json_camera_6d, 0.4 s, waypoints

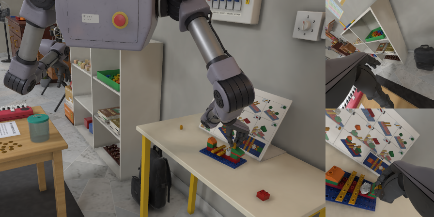R 304 151 1258, -1 93 37, 86 -18 48, 7, tips 15 36 123, 21 58 125, 5 59 124, -12 43 56, -28 40 51. L -518 -136 1544, -5 94 34, -10 34 -94, 96, tips 15 12 123, 26 -105 124, 5 -106 125, -16 -106 122, -40 -102 103. Base. Camera 647, 5 -94 -34
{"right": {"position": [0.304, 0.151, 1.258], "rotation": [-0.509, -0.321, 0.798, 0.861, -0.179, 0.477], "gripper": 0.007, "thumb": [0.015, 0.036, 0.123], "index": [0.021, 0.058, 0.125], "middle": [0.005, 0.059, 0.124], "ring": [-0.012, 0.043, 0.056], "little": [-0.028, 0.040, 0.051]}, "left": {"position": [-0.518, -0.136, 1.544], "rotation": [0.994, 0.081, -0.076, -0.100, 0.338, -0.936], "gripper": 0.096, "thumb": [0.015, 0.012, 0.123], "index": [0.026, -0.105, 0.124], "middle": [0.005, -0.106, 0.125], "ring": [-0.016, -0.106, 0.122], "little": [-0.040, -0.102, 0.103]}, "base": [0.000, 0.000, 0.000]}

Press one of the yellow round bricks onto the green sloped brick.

{"right": {"position": [0.304, 0.151, 1.257], "rotation": [-0.508, -0.321, 0.799, 0.861, -0.177, 0.476], "gripper": 0.010, "thumb": [0.015, 0.034, 0.123], "index": [0.021, 0.059, 0.125], "middle": [0.005, 0.060, 0.124], "ring": [-0.012, 0.043, 0.056], "little": [-0.027, 0.039, 0.051]}, "left": {"position": [-0.518, -0.136, 1.543], "rotation": [0.994, 0.081, -0.077, -0.100, 0.338, -0.936], "gripper": 0.096, "thumb": [0.015, 0.012, 0.123], "index": [0.026, -0.105, 0.124], "middle": [0.005, -0.106, 0.125], "ring": [-0.016, -0.106, 0.122], "little": [-0.040, -0.102, 0.103]}, "base": [0.000, 0.000, 0.000]}
